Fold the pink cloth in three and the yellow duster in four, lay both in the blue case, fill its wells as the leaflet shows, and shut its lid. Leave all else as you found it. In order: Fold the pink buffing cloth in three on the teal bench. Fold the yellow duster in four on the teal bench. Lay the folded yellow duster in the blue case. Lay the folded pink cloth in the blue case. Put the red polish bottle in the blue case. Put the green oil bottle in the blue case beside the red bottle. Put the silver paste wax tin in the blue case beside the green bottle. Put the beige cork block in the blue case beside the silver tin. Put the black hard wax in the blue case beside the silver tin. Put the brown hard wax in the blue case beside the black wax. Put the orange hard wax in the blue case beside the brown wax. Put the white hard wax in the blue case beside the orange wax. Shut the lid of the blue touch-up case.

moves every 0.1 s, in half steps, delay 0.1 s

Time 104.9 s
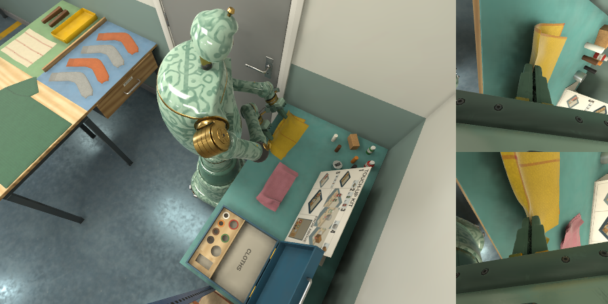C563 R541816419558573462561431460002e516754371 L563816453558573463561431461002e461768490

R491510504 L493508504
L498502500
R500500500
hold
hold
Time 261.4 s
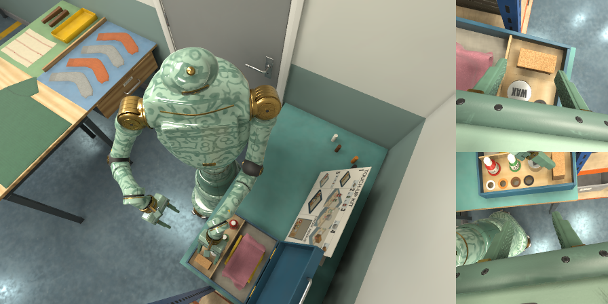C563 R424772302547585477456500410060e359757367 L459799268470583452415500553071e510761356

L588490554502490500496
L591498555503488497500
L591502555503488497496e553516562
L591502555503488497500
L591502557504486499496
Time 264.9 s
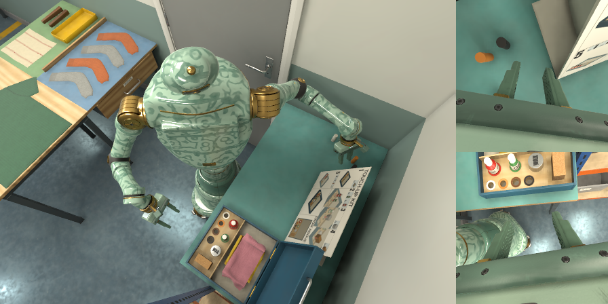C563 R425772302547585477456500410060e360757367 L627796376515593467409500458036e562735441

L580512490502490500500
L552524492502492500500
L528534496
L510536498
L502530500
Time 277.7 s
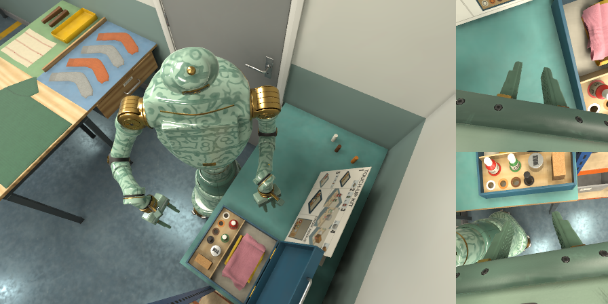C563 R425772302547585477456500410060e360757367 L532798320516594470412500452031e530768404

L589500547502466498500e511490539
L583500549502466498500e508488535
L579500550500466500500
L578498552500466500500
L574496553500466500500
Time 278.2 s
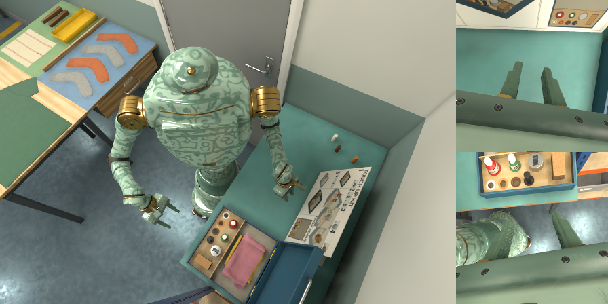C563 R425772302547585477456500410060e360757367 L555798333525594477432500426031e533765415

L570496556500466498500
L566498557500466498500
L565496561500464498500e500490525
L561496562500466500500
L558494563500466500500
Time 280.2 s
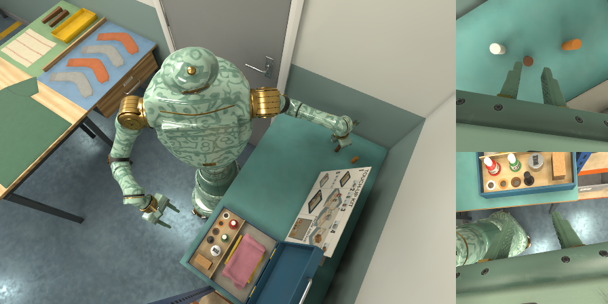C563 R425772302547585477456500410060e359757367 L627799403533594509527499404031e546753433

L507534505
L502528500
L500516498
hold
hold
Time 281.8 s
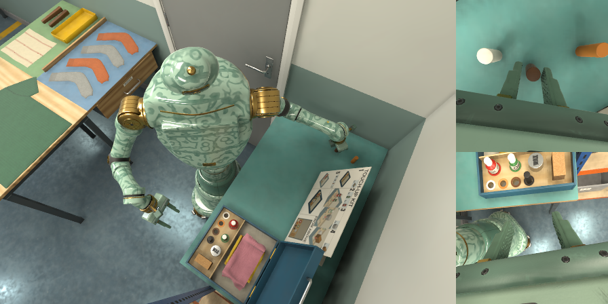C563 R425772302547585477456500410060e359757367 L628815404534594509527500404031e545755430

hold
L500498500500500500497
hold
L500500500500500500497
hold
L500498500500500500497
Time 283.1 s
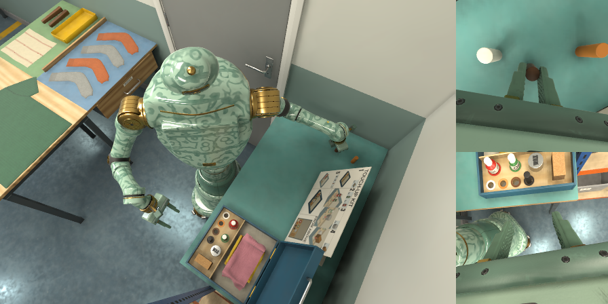C563 R425772302547585477456500410060e359757367 L628814404533594510528500404019e545755430

L500482500
L500464500500500500497
L500448502
L498436498
L487428489500502500500
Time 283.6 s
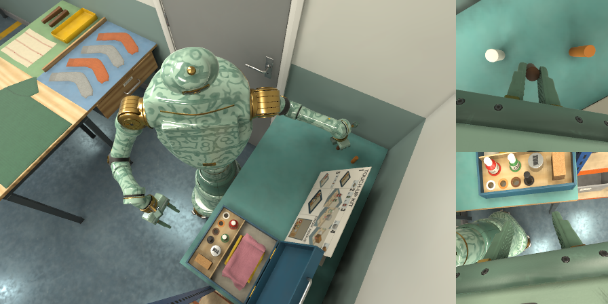C563 R425772302547585477456500410060e360757367 L628806404534594510528500404019e546754431

L472428478500504500500e499490515
L449454458500508500500e485500507
L431484440500512502500
L423500432500512502500
L420504430500514500500
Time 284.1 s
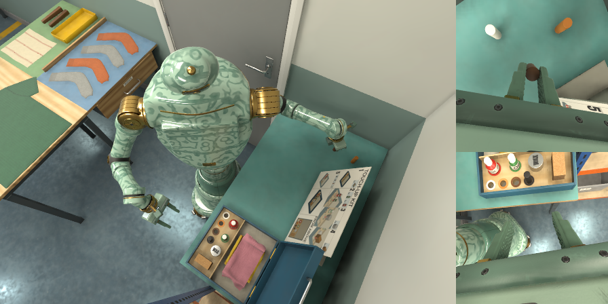C563 R425772302547585477456500410060e360757367 L616793393534594507521500402019e542754433

L422506428500516500500
L422506428500520502500
L423506425500524502500
L427506424498528500500
L431506423498530500500
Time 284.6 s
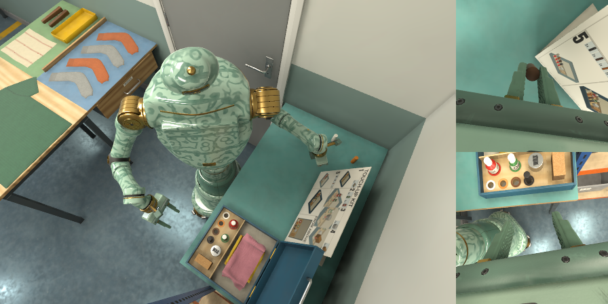C563 R425772302547585477456500410060e359757367 L595795373535594501502501400019e533759429

L433506425500534502500
L436506426500536502500e504508483
L439506430500534502500e509506484
L439504432500534500500
L437502432498536500500
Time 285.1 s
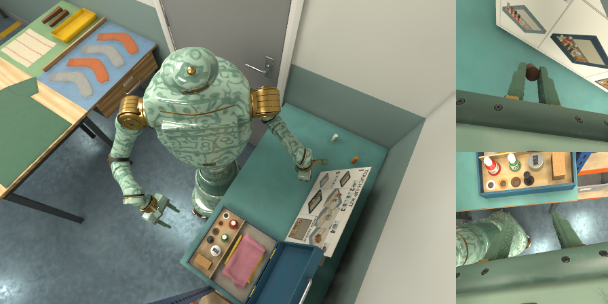C563 R425772302547585477456500410060e360757367 L577796353534594491471501404019e532762424

L432502436498536502500
L431502440500534502500
L427500443500534500500
L424498448500534500500e504510474
L421496450500534502500
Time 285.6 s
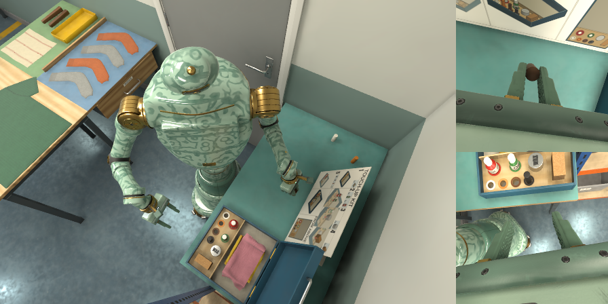C563 R425772302547585477456500410060e360757367 L558797336529594480441501419019e532765416

L419496451500536502500
L415496454500536500500
L411494459498534500500
L409492461498534502500e486508466
L407492462500534502500e487508460
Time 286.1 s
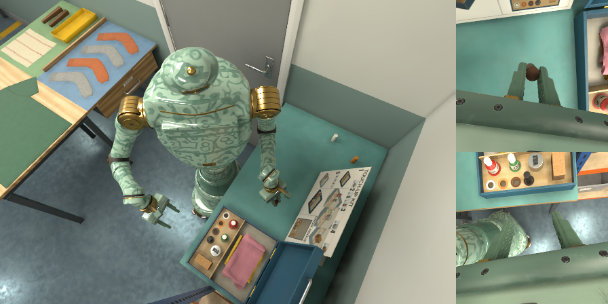C563 R425772302547585477456500410060e359757367 L534795323521594472418501443019e529768408

L407492462500536500500
L408492464500536500500
L406490464500534502500
L406490464500534502500e474504451
L408492464500536500500e478502448
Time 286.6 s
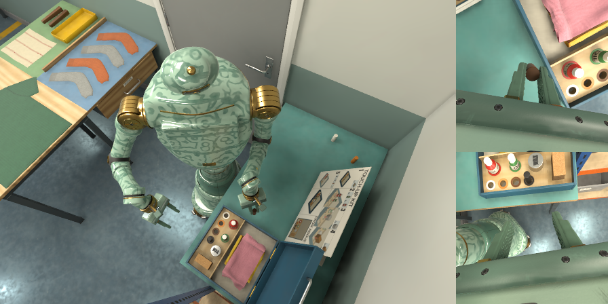C563 R425772302547585477456500410060e360757367 L508793313510594467404501473019e523770396

L408492464500534500500e475500446
L405492462500534502500
L408492464500534502500
L408490464500536502500
L408494464500534502500
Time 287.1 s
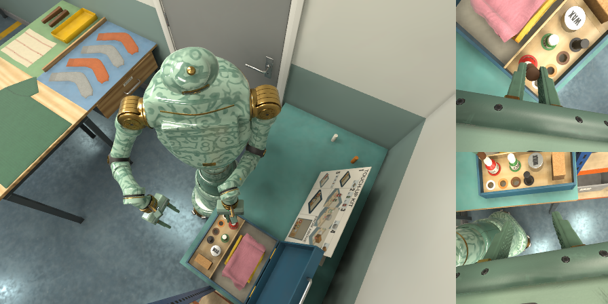C563 R425772302547585477456500410060e360757367 L483791303499594466400501506019e515769381

L412506465500532502500e487486442
L425522470500528502500
L457542483500518502500
L485554495
L500550500
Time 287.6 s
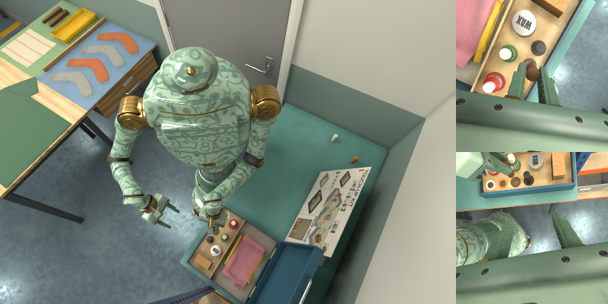C563 R424772302547585477456500410060e360757367 L464797295491594468404501530019e512766368

L502542502
L502532502498500500500
L502524500
L502512500
hold
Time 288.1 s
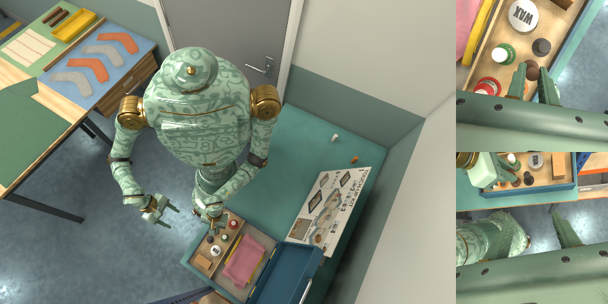C563 R425772302547585477456500410060e360757367 L464806295491594467404501529019e516767368

L500500502
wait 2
L500500502
L501502504
L499504504
L500506502
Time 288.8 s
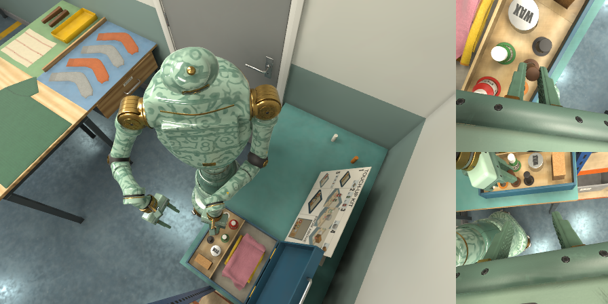C563 R425772302547585477456500410060e360757367 L464807296491594467404501529019e517767368

L500508500
L500510500
L500510500
L500512500
L500512500
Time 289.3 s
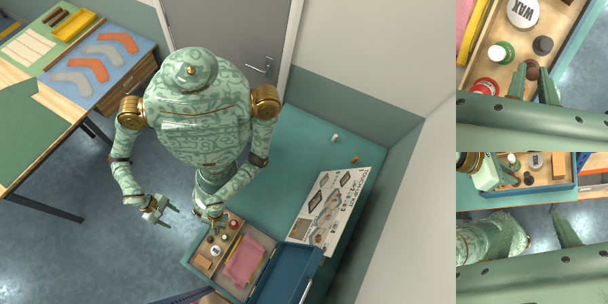C563 R425772302547585477456500410060e360757367 L464810296491594467404501529019e517767368

L500510500
L500508500
hold
hold
L500502502500500500511
hold
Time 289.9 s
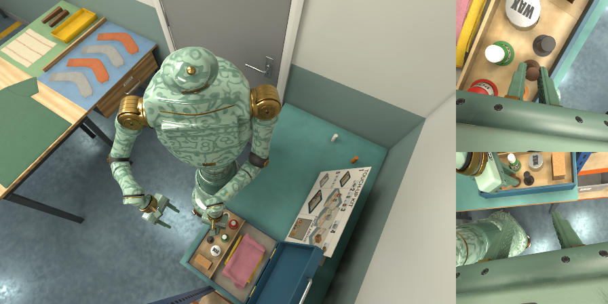C563 R425772302547585477456500410060e360757367 L464812296490594467404501529019e518767368

hold
L500498500
hold
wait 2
L500484500
L500470500e497500497
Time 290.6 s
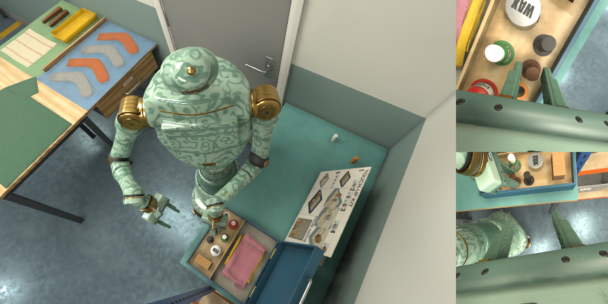C563 R425772302547585477456500410060e360757367 L464812296491594467404501529030e518767368

L500458502e493498495
L504450501500498500500e490500500
L525450509500492500500
L552456519500484500500
L574474528500476500500
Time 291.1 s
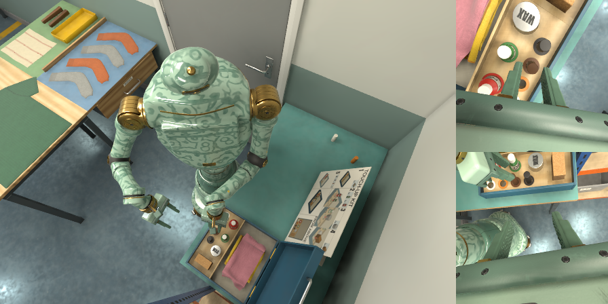C563 R424772302547585477456500410060e360757367 L467801297491594467404500527030e516767369

L592492532500472500500
L598502533502470498500
L598504535502468498500e537506553
L598502535500468498500e541502554
L598502535500468500500e539500555
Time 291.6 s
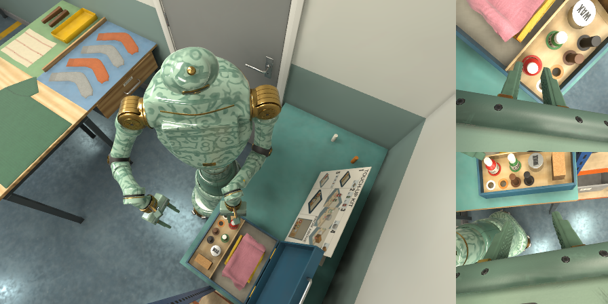C563 R425772302547585477456500410060e359757367 L490798305500594466400500502030e524770384

L598502535500468500500
L598502535500468498500
L598502535500470498500
L596502535500470500500e535488547
L596502535500470500500e535488543
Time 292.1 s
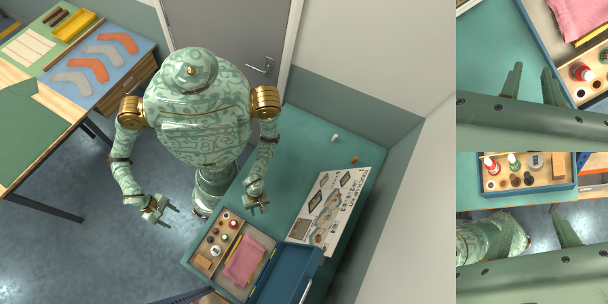C563 R425772302547585477456500410060e359757367 L517798314510594467404500472030e533769398

L598502535500468498500e530486540
L597500537502468498500e526484541
L593498540500470500500e524484540
L592500542500470500500e522484542
L591500547500468498500e518482543
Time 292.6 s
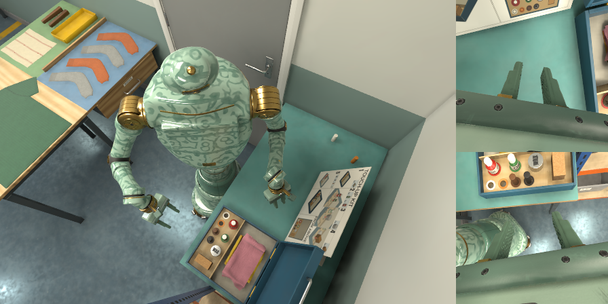C563 R425772302547585477456500410060e360757367 L544798325519594471416500446030e542765410

L588498552500468498500e516478543
L587498556500470500500
L584496561500470500500
L580496564502470500500
L577496566502470498500
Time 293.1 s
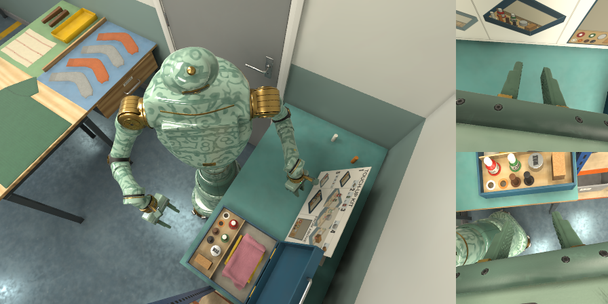C563 R425772302547585477456500410060e359757367 L568798339526594477435499424030e546759422

L573496569500470498500
L570496572500472500500
L571496576500472500500
L570496574500472498500
L570494572502472498500
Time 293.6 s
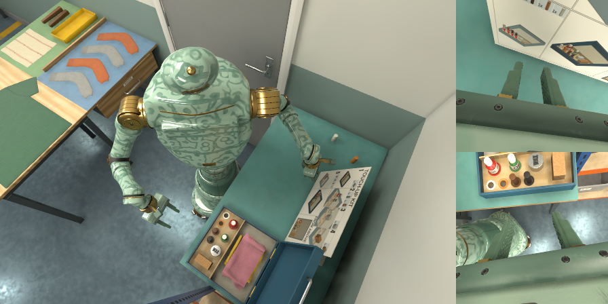C563 R425772302547585477456500410060e359757367 L588797359531594485459500409030e546752434

L575494569502474500500
L578496564500476500500
L584498554500478500500
L590500545500480498500
L594500534502484498500
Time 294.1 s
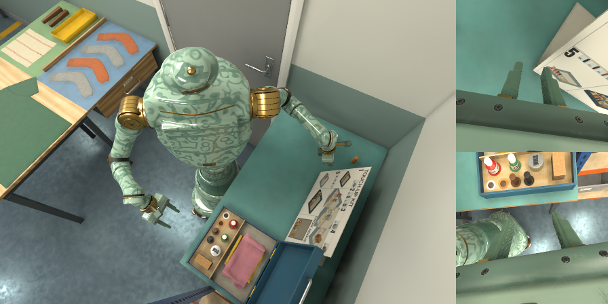C563 R425772302547585477456500410060e359757367 L609796377534594493482500402030e548747438

L596500525502488500500
L597502521500490500500
L595504519500490498500
L584506516500490498500
L571512512502492498500
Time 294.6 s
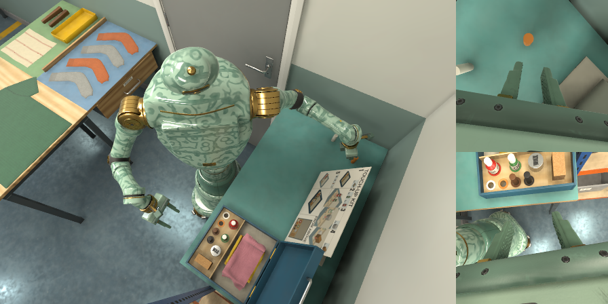C563 R425772302547585477456500410060e359757367 L635797384534594498494500400030e561745432

L547524508502496498500
L524534505
L508534500
L502528500
L498516498
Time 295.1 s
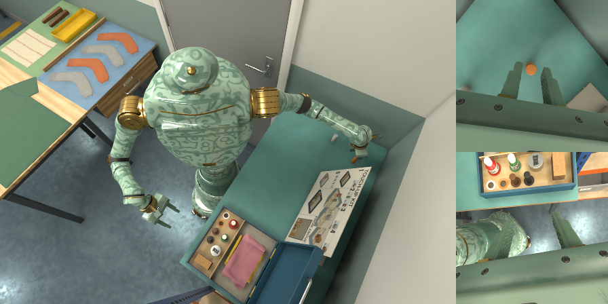C563 R425772302547585477456500410060e359757367 L647804387535594499498500400030e567744426

L498506500500500500500
hold
hold
L500512498
L500526498
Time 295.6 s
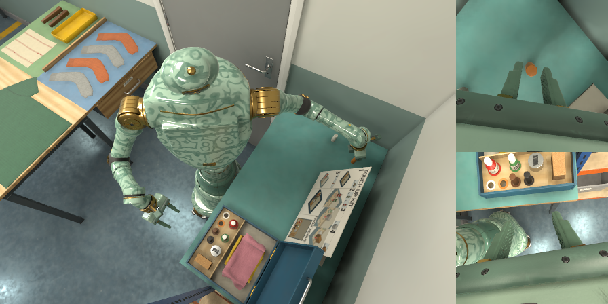C563 R425772302547585477456500410060e359757367 L647806387535594499498500400030e567745425

L500528500
L500524500
L500520500
L500516500
L500510500
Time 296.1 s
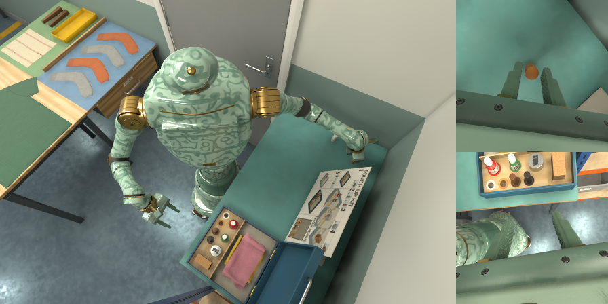C563 R425772302547585477456500410060e359757367 L647813386535594499498500400030e567747423

hold
hold
hold
L500498502500500500497
hold
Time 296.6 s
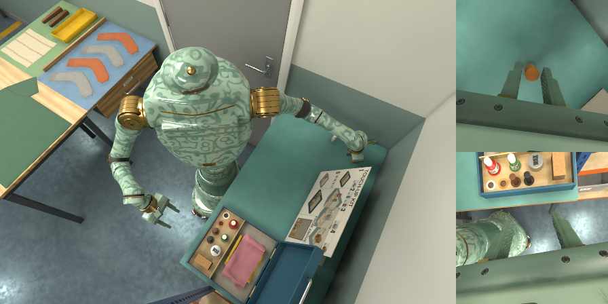C563 R425772302547585477456500410060e359757367 L647814386535594499498500400029e567747422

L500500500500500500497
hold
L500498500500500500497
L500498500
L500500500500500500497
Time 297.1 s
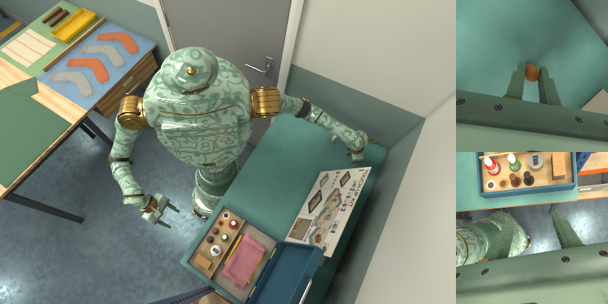C563 R425772302547585477456500410060e359757367 L647814386535594499498500400021e567747422

hold
L500500500500500500497
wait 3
L500482500
L500464500
L500448500
L496438499
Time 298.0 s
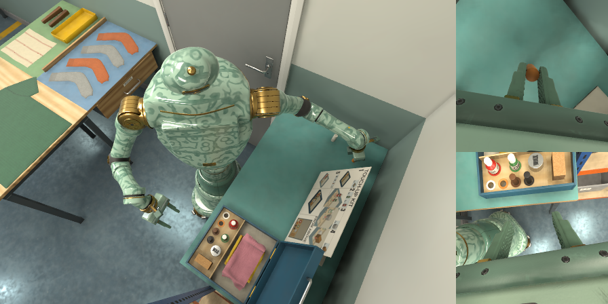C563 R425772302547585477456500410060e359757367 L647809386535594499498500400019e567746423

L483426498
L466426494500504500500
L436454488500508500500
L410486484500510502500
L399502480500510502500
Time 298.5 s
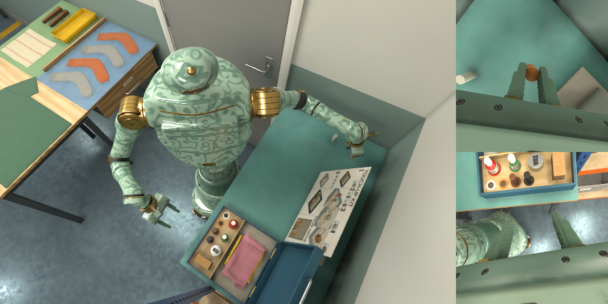C563 R425772302547585477456500410060e359757367 L636793384535594498494500400019e564743431

L397506479500510500500
L400508474500512500500
L400508466500516502500
L405506454498520502500
L409506445498522502500
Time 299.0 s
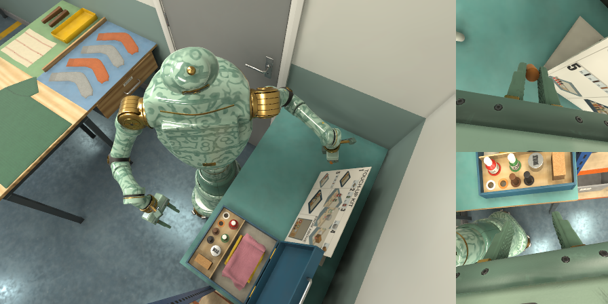C563 R425772302547585477456500410060e359757367 L609794377535594494482501402019e549747438

L415508435500526502500
L422506428500528502500
L425506423500528502500
L427506424500528500500
L428504426500530500500
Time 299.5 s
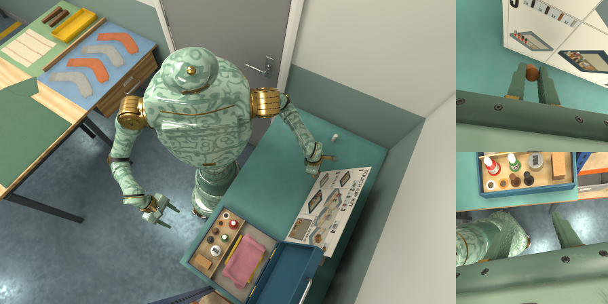C563 R425772302547585477456500410060e359757367 L587796358532594486458501409019e546752434

L426504427500530502500
L422504428498530502500
L419502432498532500500
L416498439500532500500e501520459
L411496443500532502500
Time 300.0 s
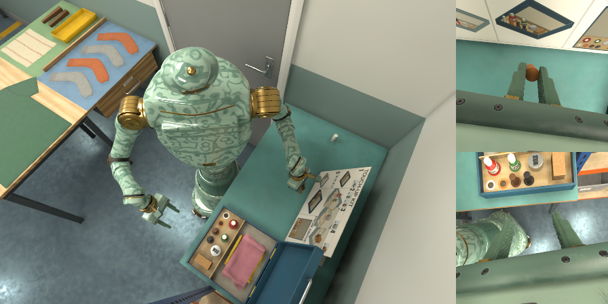C563 R425772302547585477456500410060e359757367 L566797338527594477433501425019e546759423

L410496447500534502500
L407496452500534500500
L402494459500534500500
L402492465500534502500
L403490469500534502500e479514462
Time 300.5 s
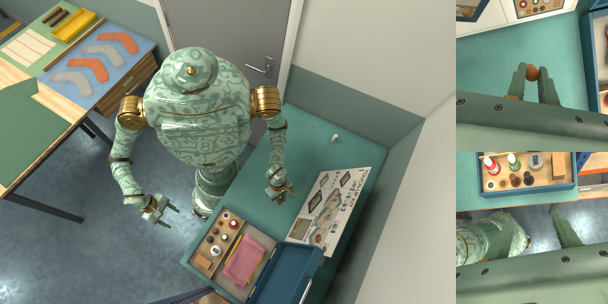C563 R425772302547585477456500410060e359757367 L540795325518594471413501450019e542765410

L401490469500534502500e478514460
L399492472500534502500
L399490472500534502500
L399490472500534500500
L397490472500534500500
